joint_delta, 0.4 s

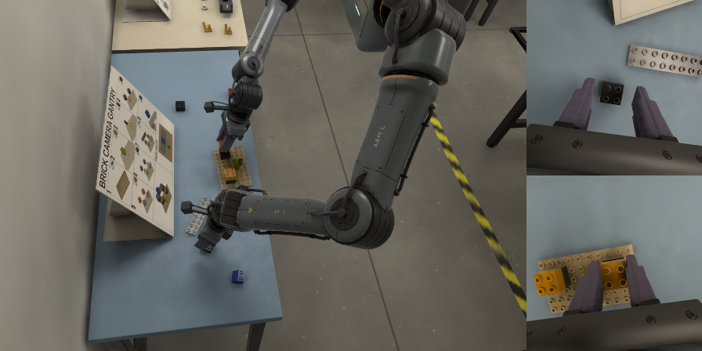R joints 21 22 -73 89 -21 -66 -93, 367 -24 67, 33 4 -94, 12 -99 0, 31. L joints 31 53 -75 87 -29 -25 -109, 432 291 62, 30 -16 -94, -46 -89 0, 49. Torso joints 642. Base. Camera 414 840 1127, -12 -57 -82, -99 11 7

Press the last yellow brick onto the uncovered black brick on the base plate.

R505497484486521512491489 B500500500
